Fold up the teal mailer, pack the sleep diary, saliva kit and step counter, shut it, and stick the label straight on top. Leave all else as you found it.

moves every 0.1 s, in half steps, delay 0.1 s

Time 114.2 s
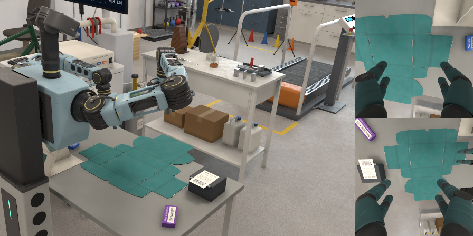C524 R497661633493600505422492563080t519453631i519549631m481549631r481451631e509614555 L437696659512599490421516559101t519559632i519442632m481442632r481558632e363633700

R526580494511498511500t500512500i500488500m500488500r500512500e508536473 L533538467506500505500t500490501i500515502m500515502r500485502
R528580494509498511500t500512500i500489500m500489500r500511500 L534538469504500506500t500501499i500498499m500498499r500502499
R528582496509500511500t500512500i500489500m500489500r500511500 L536538469504500506500i500495498m500495498r500505498
R528582496509500511500t500512500i500488500m500488500r500512500 L536538469504500506500t500506499
R528582496511500511500t500505500i500489500m500489500r500511500 L534538469504500506500
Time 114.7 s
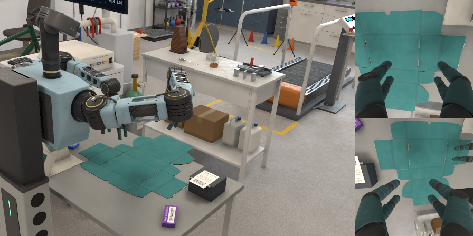C524 R502678632485598511423481561051t519468631i519535631m481535631r481465631e510622549 L444703653508600494420510559098t519558631i519443632m481443632r481557632e377637695

R528582494511498511500t500505500i500495500m500495500r500505500 L534538471504500504500
R528582494511498511500t500502499 L532538473504500504500
R528580494509498509500t500507499i500493498m500493498r500507498 L532542473504500504500
R528580496509500509500t500501499i500497499m500497499r500503499e502528502 L530544477504500504500
R526580496509500509500t500504499i500492498m500492498r500508498e503526508 L530546479504500504500
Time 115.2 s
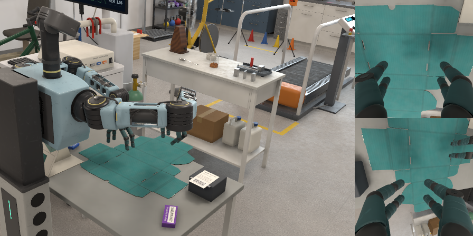C524 R509697632475595518425469558031t519477630i519525631m481525631r481475631e511630547 L452713646503600497420504560102t519559631i519441631m481441631r481559631e389641689

R526582498511500511500t500498501i500501501m500501501r500499501e503526510 L529546484
R524582498511498509500t500498501i500501501m500501501r500499501 L527544484502500502500
R522578500509498509500 L521540488502500502500
R520572500507500507500 L517532491
R516560499506500505500 L512526495502500500500
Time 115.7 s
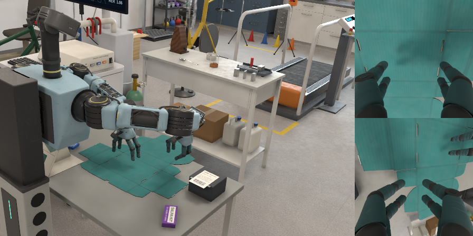C524 R514714632468592523427460555033t519475631i519525631m481525631r481475631e511636550 L458722644500600499420501560102t519559631i519441631m481441631r481559631e396647683

R510546499506500503500 L510522495
R506530500504500502500 L508516497
R502518500 L504510496
R500508500 L502504500
R498502500500500500500
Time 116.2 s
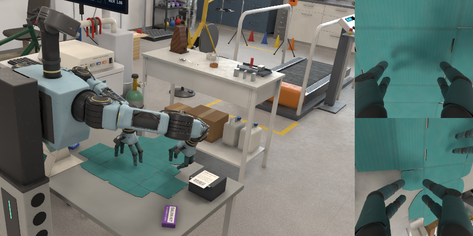C524 R517722632465590526428456554034t519475631i519525631m481525631r481475631e511640552 L460726643500600500420500560102t519559631i519441631m481441631r481559631e398649681

L498500500
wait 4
R496498500 L496498500
R496496500 L494498499e504492500
hold
hold
